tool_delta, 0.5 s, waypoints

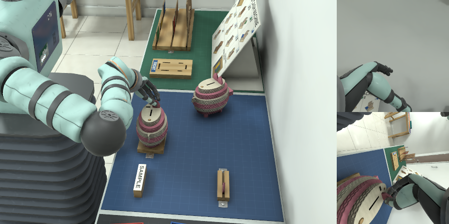R -53 734 1006, 56 83 -5, 8 1 100, 7, tips 13 30 104, 18 49 105, 4 49 105. L 56 361 1288, 22 44 -87, -97 17 -16, 81, tips 13 10 103, 18 -89 104, 3 -89 105. Base. Camera 877, -1 61 79, 100 2 0

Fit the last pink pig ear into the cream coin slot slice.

R454469490516501524512t500494500i500506500m500505500 L500500500500500500500 B500500500
